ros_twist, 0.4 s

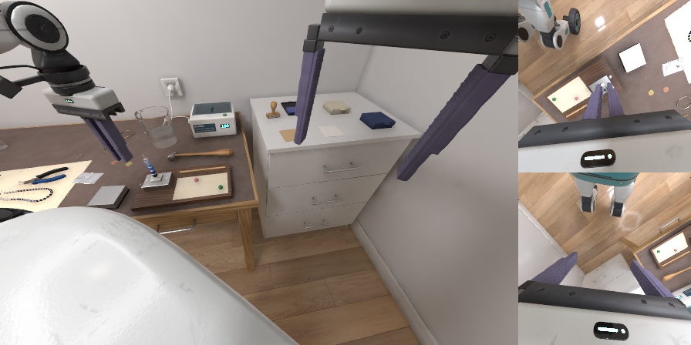R 368 51 309, 0 0 -100, 0 100 0, 128. L 238 544 168, 0 0 -100, -33 94 0, 14. Camera 138 45 451, 60 40 -69, 55 -83 0

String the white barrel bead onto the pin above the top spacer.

right_twist: {linear: {x: 0.000, y: 0.000, z: 0.000}, angular: {x: 0.00, y: 0.00, z: 0.00}}
right_gripper: {position: 0.128}
left_twist: {linear: {x: 0.081, y: -0.008, z: 0.006}, angular: {x: 0.00, y: 0.00, z: -0.40}}
left_gripper: {position: 0.009}
